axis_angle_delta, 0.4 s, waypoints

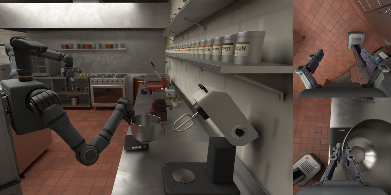R 569 -197 1085, 52 38 -76, 69 -71 12, 7. L 403 337 1263, 0 0 -100, 0 -100 0, 106. Camera -146 -1065 1546, 68 69 -25, 71 -70 0

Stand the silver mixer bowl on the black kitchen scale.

right position: -1.2 7.2 -0.3; rotation: -0.04 -0.04 1.00 17.8; gripper: 0.0
left position: 0.0 0.1 0.0; rotation: -0.96 -0.27 0.04 0.1
